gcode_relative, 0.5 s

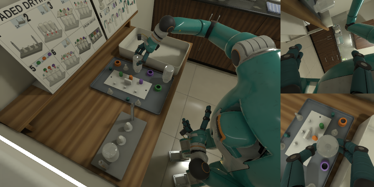R 415 -471 111, 53 0 -85, 1 -100 0, 45, tips 0 -31 145, 12 30 146, -12 32 146. L 159 -140 45, -31 -94 -12, -40 1 92, 126, tips 0 75 145, 12 -74 147, -12 -74 147. Base. Camera 472 116 630, -8 -56 -82, -100 8 4

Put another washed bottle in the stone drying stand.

T1 G91 G1 X43.7 Y78.6 Z62.0 A0.0 B0.1 C9.9 S30.1
